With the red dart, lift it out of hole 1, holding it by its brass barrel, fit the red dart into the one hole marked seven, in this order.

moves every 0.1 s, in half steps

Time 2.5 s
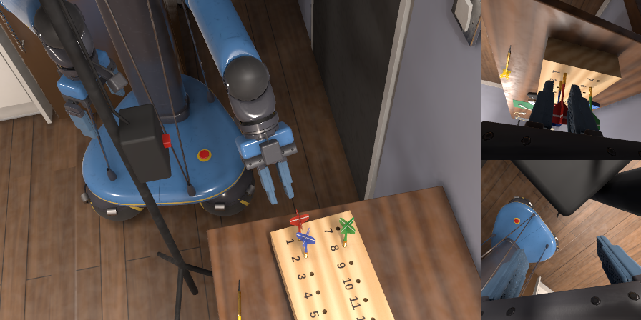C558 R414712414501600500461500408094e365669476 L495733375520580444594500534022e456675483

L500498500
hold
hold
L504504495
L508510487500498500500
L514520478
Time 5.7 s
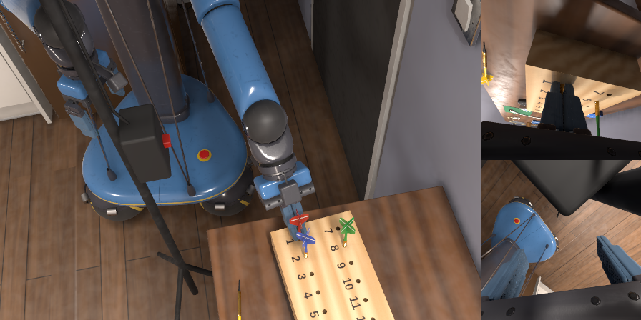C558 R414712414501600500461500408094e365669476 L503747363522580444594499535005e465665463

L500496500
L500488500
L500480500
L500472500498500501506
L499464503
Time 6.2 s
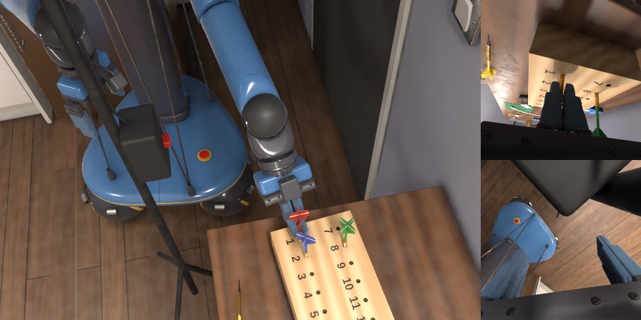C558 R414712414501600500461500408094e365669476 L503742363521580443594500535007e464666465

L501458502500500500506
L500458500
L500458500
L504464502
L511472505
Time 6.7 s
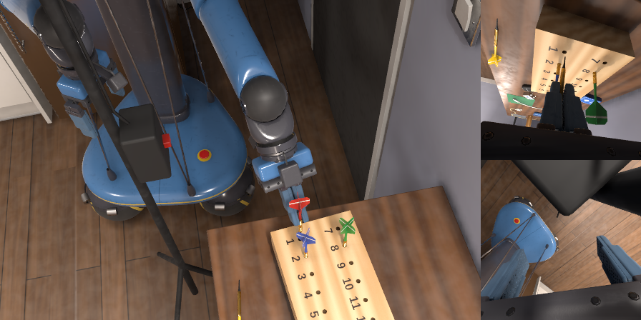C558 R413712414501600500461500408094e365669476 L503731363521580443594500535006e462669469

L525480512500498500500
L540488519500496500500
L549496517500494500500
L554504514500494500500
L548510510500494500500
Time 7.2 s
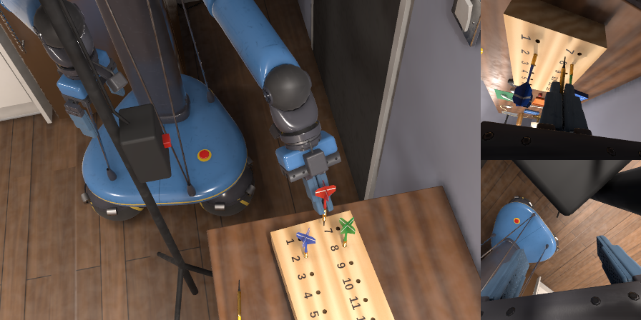C558 R414712415501600500461500408094e365669476 L516730367523580444592500539006e466668470

L539514504
L529512499500496500500
L516506499
L507504503
hold
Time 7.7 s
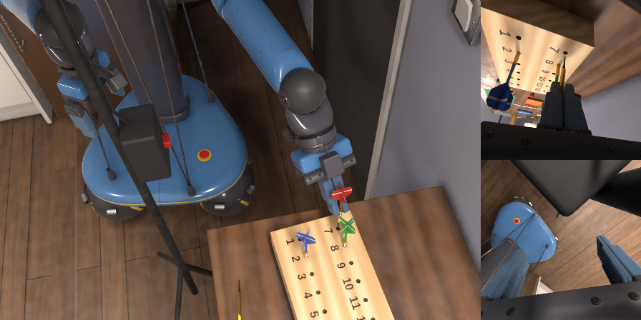C558 R414712414501600500461500408094e365669476 L521732367525580445591500541006e469666468

hold
L500498500
hold
L499504498
L499514498501500497500
L499522498
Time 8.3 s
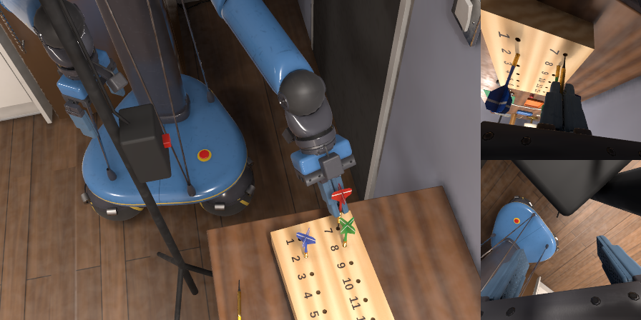C558 R414712414501600500461500408094e365669476 L521734367525580445591499541006e469666467

L500526500
L500528500
L501528502
L501528502
L498528501
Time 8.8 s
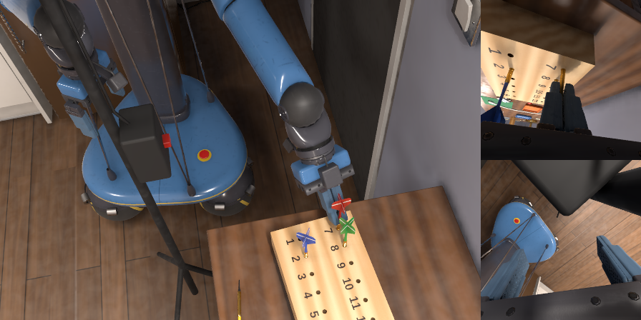C558 R414712414501600500461500408094e365669476 L521742367526580445591499541006e471664464

L498526501
L500522500
L500516500
hold
hold
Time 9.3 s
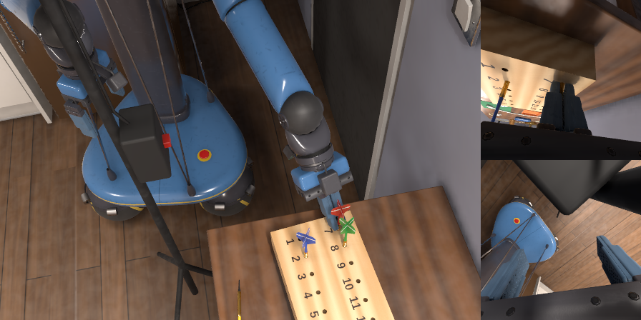C558 R413712415501600500461500408094e365669476 L521747367526579445591499541006e473661461

hold
L500502500501500502516
hold
hold
hold
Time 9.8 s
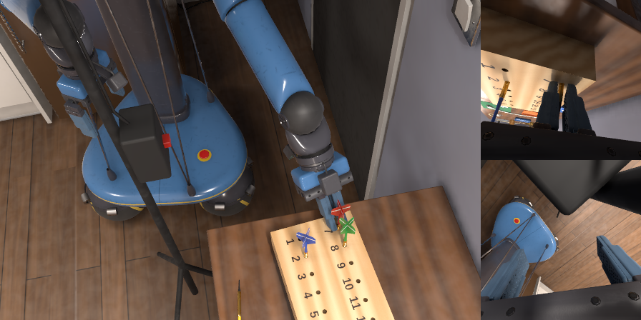C558 R413712415501600500461500408094e365669476 L521747367525580445591499541019e473661461

L500500500
hold
L498496504
L495486511
L491476518
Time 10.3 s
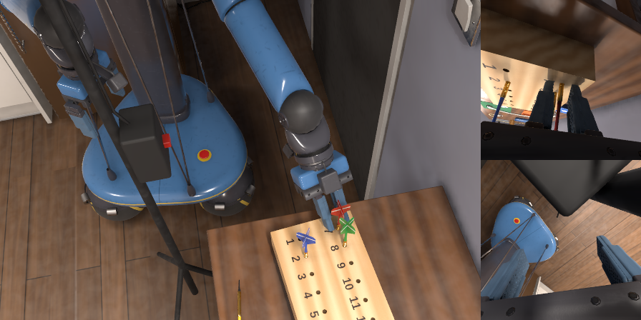C558 R414712414501600500461500408094e365669476 L521746368525580445591499541022e472663463

L486462529
L483450536499500498507
L484436533
L488424525500500500515
L491420518
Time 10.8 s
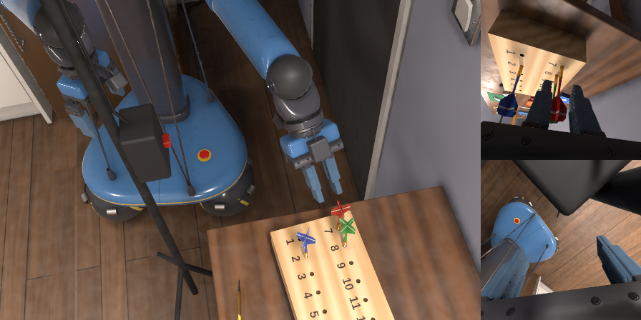C558 R413712415501600500461500408094e365669476 L517730376526580445591499541033e464672478

L495424513500500500507
L497442507
L499464506
L499484503
hold
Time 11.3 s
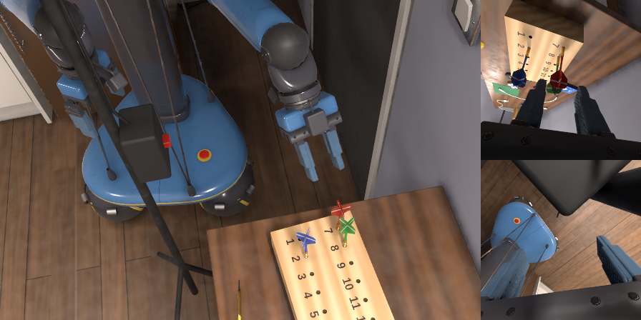C558 R414712414501600500461500408094e365669476 L516717379526580445591499541040e462673481

hold
hold
L500498500
hold
hold
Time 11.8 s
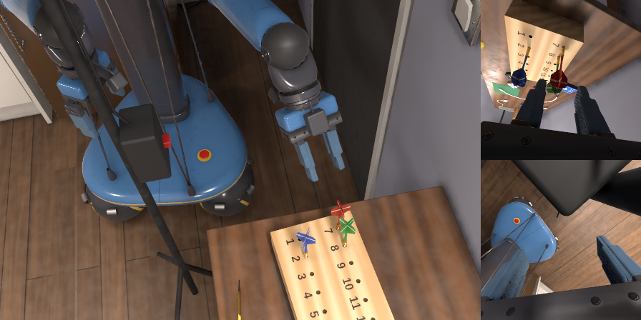C558 R414712414501600500461500408094e365669476 L516717379526580445591499541040e462673481

hold
hold
hold
hold
hold
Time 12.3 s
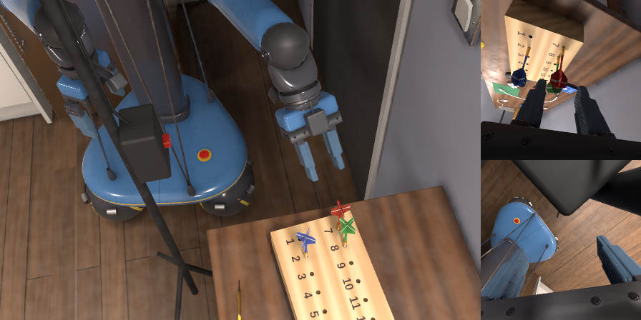C558 R414712414501600500461500408094e365669476 L516717379526580445591499541040e462673481

done
